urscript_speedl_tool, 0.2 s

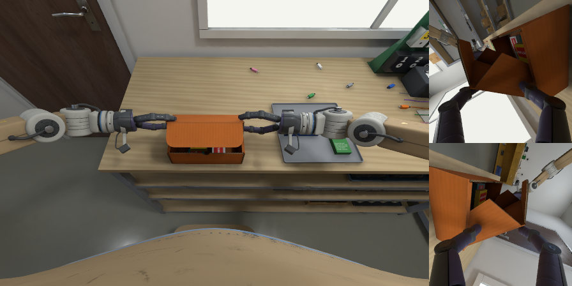R 90 438 335, -97 20 16, -23 -95 -23, 67, tips 0 -43 146, 0 40 146. L -133 443 342, 96 24 17, -29 88 37, 69, tips 0 42 146, 0 -44 146. Base. Head 0 58. Camera 1400, 0 85 52, 100 0 0

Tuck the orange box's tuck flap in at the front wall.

speedl(in_tool([0.061, 0.086, -0.096, 0.21, -0.13, 0.28]), a=5) # right
rq_move(122) # right
set_thumb([0.000, 0.000, 0.000]) # right
set_index([0.000, 0.005, 0.003]) # right
speedl(in_tool([-0.059, 0.068, -0.006, -0.47, 0.01, 1.08]), a=5) # left
rq_move(127) # left
set_thumb([0.000, -0.012, 0.000]) # left
set_index([0.000, 0.012, 0.002]) # left
set_base([0.000, 0.000, 0.00])
set_head([0.00, 0.00])
